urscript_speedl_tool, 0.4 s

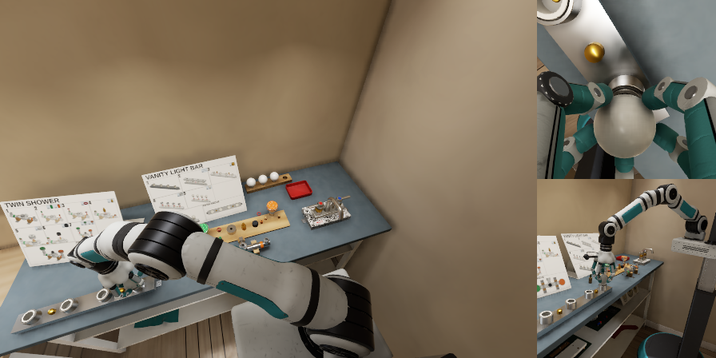R -508 820 257, 1 100 0, 93 -1 37, 47, tips 0 -32 146, 30 -6 146, 17 26 145, -21 25 146, -32 -8 146. Base. Camera 910, 0 72 69, 100 0 0

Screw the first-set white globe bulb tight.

speedl(in_tool([0.000, 0.000, 0.000, 0.00, 0.00, 0.00]), a=5)
rq_move(164)
set_thumb([0.000, -0.013, 0.000])
set_index([0.019, -0.008, 0.001])
set_middle([0.010, 0.013, 0.001])
set_ring([-0.007, 0.014, 0.001])
set_little([-0.015, -0.003, 0.001])
set_base([0.000, 0.000, 0.000])
